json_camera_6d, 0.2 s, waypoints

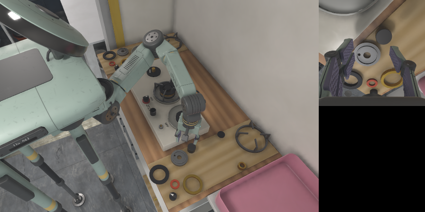R 121 143 968, 1 61 79, 95 25 -21, 62. Base. Camera 1763, -1 -61 -79
{"arm": {"position": [0.121, 0.143, 0.968], "rotation": [0.324, -0.753, 0.572, 0.946, 0.250, -0.207], "gripper": 0.062}, "base": [0.000, 0.000, 0.000]}

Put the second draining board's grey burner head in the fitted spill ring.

{"arm": {"position": [0.096, 0.191, 0.969], "rotation": [0.115, -0.787, 0.606, 0.993, 0.087, -0.076], "gripper": 0.092}, "base": [0.000, 0.000, 0.000]}
